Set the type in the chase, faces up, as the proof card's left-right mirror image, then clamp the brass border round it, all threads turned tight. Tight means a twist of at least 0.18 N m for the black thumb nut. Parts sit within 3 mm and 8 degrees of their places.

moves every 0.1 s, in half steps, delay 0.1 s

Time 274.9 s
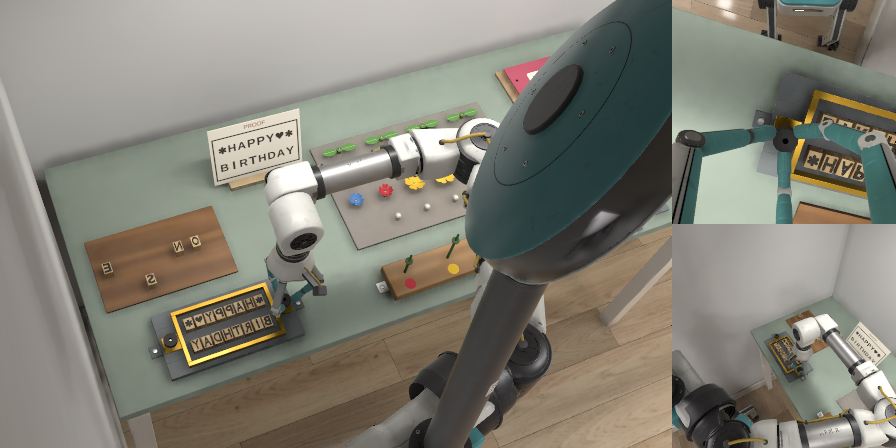C559 R521882428500600500401500484020t500484698i515509699m486509699e600804465

hold
hold
R500502498t500509497i484492494m516492494
R500506498
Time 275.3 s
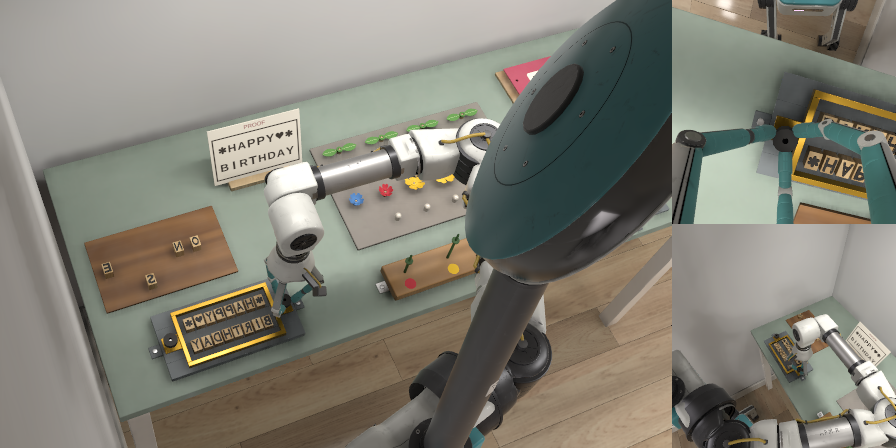C559 R521882428500600500401500484021t500484699i515508699m486509699e600804465

R500508498t500510497i483492494m517491494
R500506496500508500500i482492494
R498502496500546500500t500511497i482492493m517491493
R498500496500590498500i481491493m519490493
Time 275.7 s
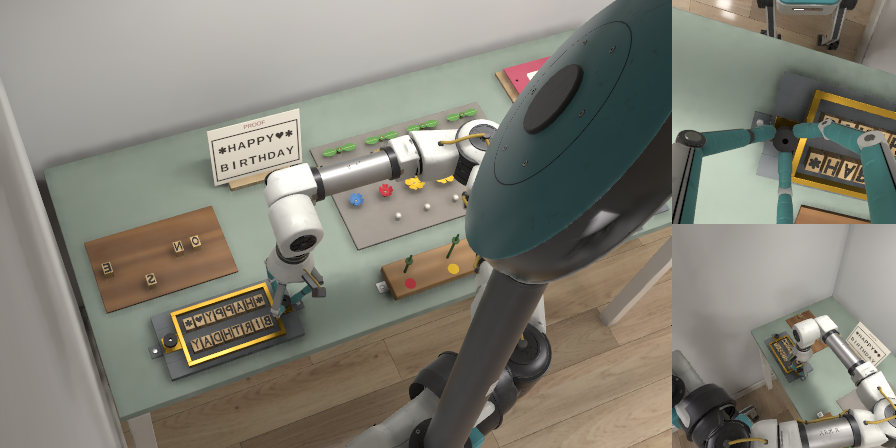C559 R520883428500600500401500490020t500484699i515508699m486510699e600804465

R498500496500626498500t500513496i478491492m521488492e500502500
R498500496500642500500t500514496
R498500496502648500500i477492492m520487492
R500500498502650500500
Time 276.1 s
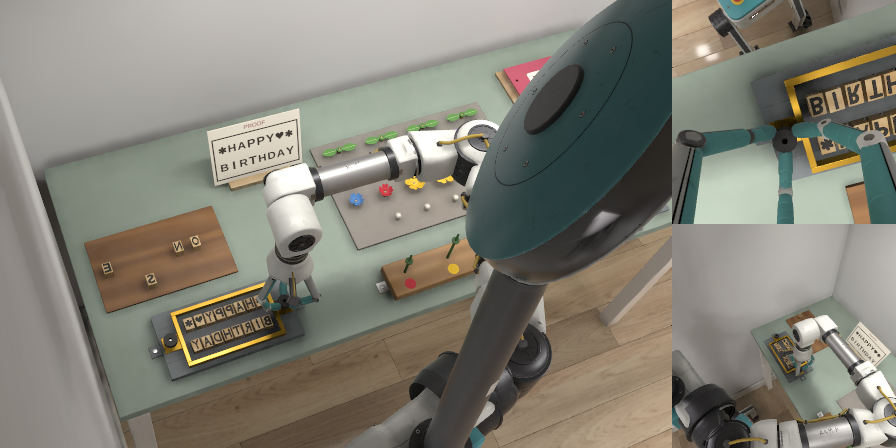C559 R520883428500600500419500559020t500484699i515507699m487510699e600805465

R498500498502652500500e504502502
R500500498500652500500
R500500498500652500500i477493491m520486491
R500500500500650500500
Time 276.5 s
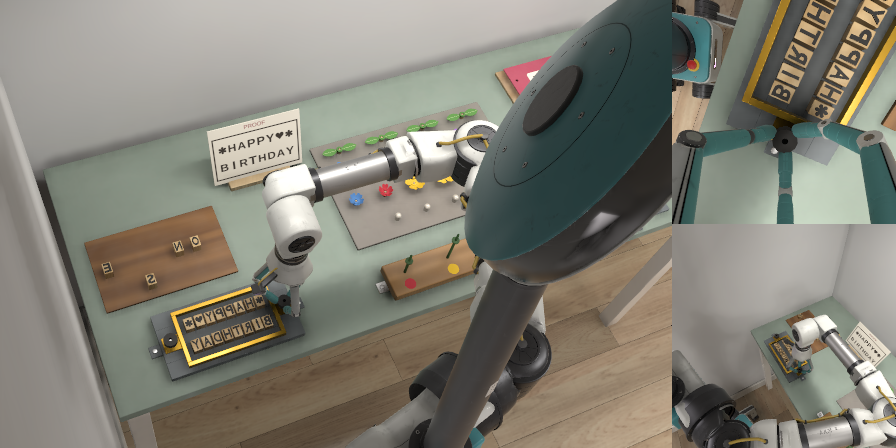C559 R520883427500600500490500600020t500484699i515507699m487510699e600805466

R500500500502650500500e504502500
R500500498502650500500
R500500498502652500500i477494492
R502500498502652500500
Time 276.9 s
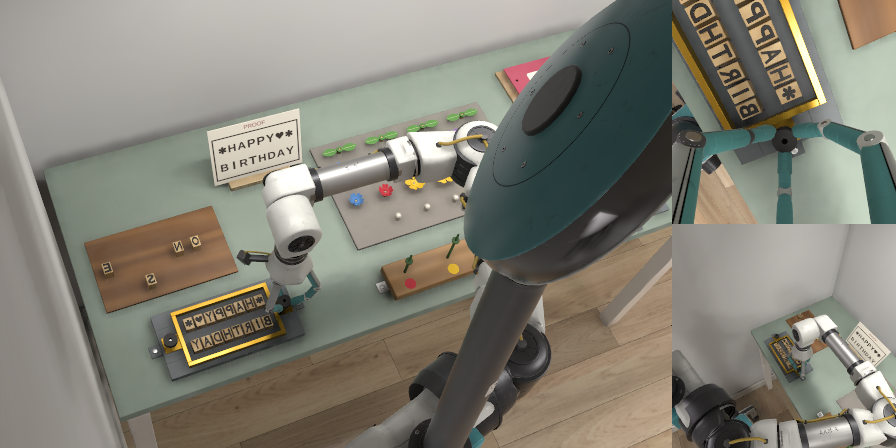C559 R520883428500600500568500574020t500484699i515508698m486509699e600806465

R502500498500650500500e506502499
R502500498500650500500
R502500498500650500500
R502500498500650500500
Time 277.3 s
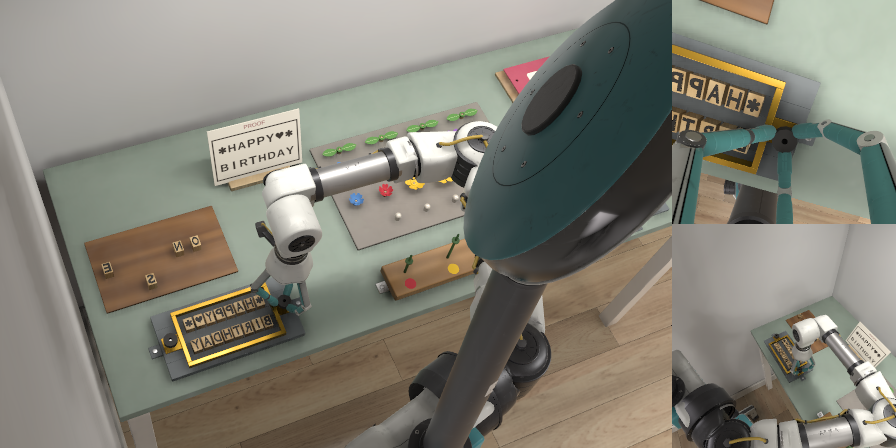C559 R520883428500600500600500499020t500484699i515508698m486509699e600806465

R502500498502650498500e504504502
R502500496502650498500
R502500496502650498500
R502500496500650500500
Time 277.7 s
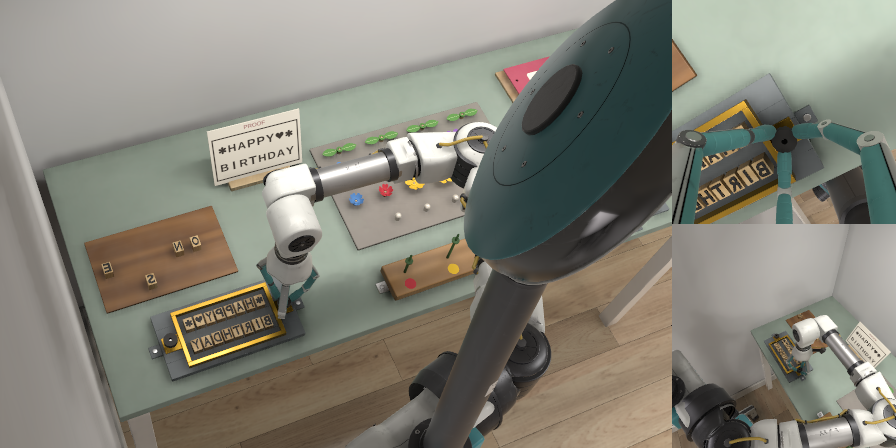C559 R520883428500600500566500425020t500484699i514508698m486509699e600807465

R502500496500650500500t500514495i477495492m520486491e504502500
R502500496500650500500
R500500496500650500500
R500500496500650500500
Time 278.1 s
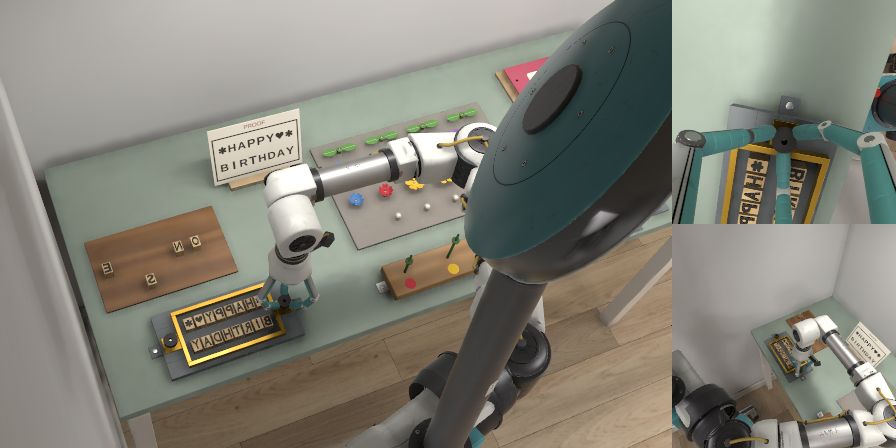C559 R520883428500600500488500401020t500484699i513510698m485507699e600807465

R500500496500650500500i479492492m522489491
R498498496500642500500i481489493m524492492e502502500
R498498496500604500500
Ri482488493m524493492
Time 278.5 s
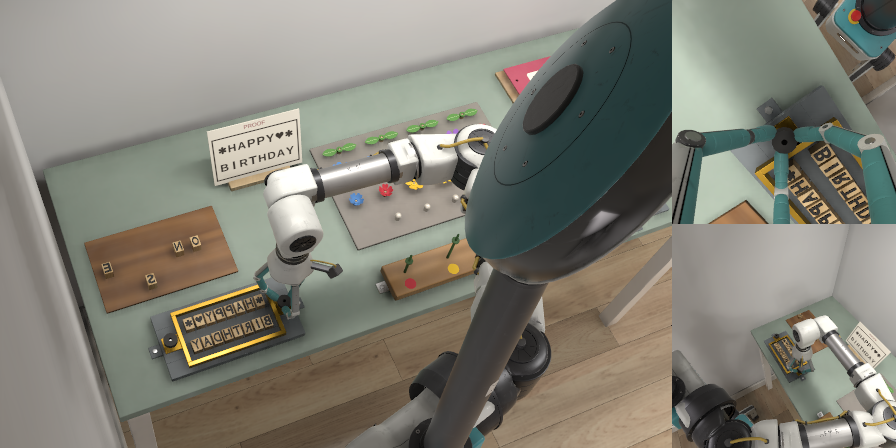C559 R520883428500600500422500438020t500484698i513511699m484506699e600808465

R498498496500524500500
hold
hold
Ri480489492m524492491
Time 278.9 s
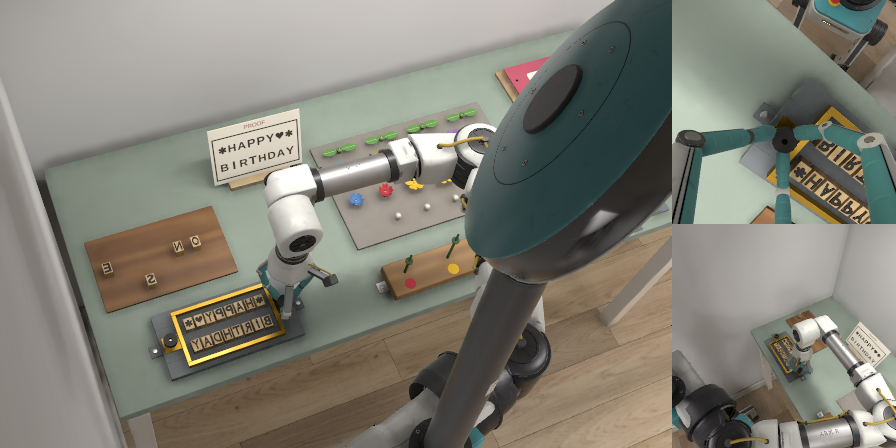C559 R520883428500600500415500447020t500484698i513510699m485507699e600807465

hold
R498500496500498500500t500507498i490494496m512496496
R498500496500496500500t500499500i500500501m500499500
R498500496500472500500i501501500m499500500
R500498498500428500500t500499500i501501500m499501500
R500498498500388500500t500499500i502501500m499502500
